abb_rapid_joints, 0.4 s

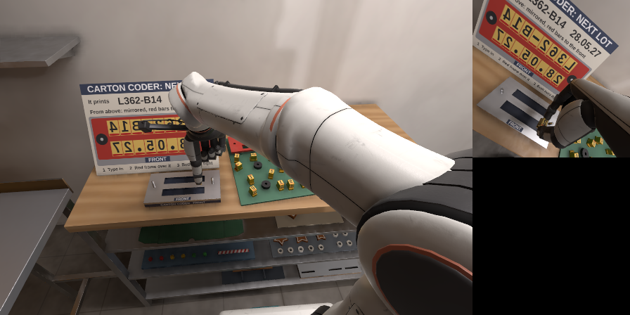R joints -29 -4 112 -31 58 20, 504 224 91, -20 -1 -98, 98 2 -20, 10, tips 30 36 178, 29 71 175, 9 62 105, -14 57 94, -31 56 87. Torso joints 381. Base. Camera 23 152 593, 73 -5 -68, -7 -100 0
MoveAbsJ [-28.9,-3.9,112.3,-31.0,58.3,19.8], vmax, fine, tool0;
g_MoveTo 9.8;
Set_thumb [29.8,35.6,178.0];
Set_index [29.2,71.5,174.8];
Set_middle [8.6,61.9,105.4];
Set_ring [-13.8,56.9,94.0];
Set_little [-31.0,55.7,87.2];
Set_torso [381.0];
Set_base [0.0,0.0,0.0];

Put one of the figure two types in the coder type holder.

MoveAbsJ [-27.6,-1.7,112.3,-27.9,57.6,15.6], vmax, fine, tool0;
g_MoveTo 0.0;
Set_thumb [30.9,48.3,175.6];
Set_index [28.4,59.3,169.1];
Set_middle [8.5,61.2,105.7];
Set_ring [-13.8,56.9,93.8];
Set_little [-31.2,55.4,87.0];
Set_base [-0.1,0.0,0.0];
